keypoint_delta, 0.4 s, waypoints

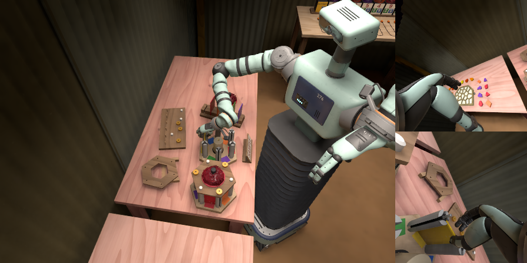R 3 979 821, -6 96 29, -100 -7 2, 19, tips 13 24 105, 20 54 105, 5 55 106. L 270 458 287, 0 100 0, 90 0 44, 81, tips 13 10 103, 18 -89 104, 3 -90 105. Base. Camera 1987, -3 76 66, 100 3 0

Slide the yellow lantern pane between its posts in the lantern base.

R500462500514504487486504482t500491500i500509500m500508500 L500500500500499501500500501 B500500501
